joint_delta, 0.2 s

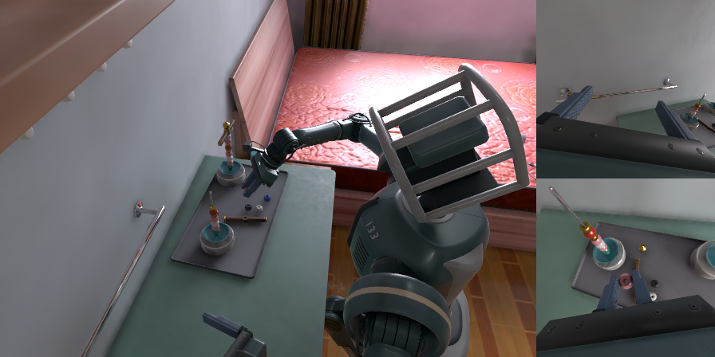R joints 64 56 -61 116 -114 69 24, 507 -175 946, 49 33 -81, 55 -84 -1, 24. L joints -1 42 59 142 -105 77 -5, 367 394 1157, 98 -16 -14, -18 -97 -16, 110. Torso joints 352. Base. Camera 151 594 1769, 26 -69 -68, -94 -34 0

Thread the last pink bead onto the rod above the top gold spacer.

R560433512438561545432476 L500499500500501500499500 B500500500
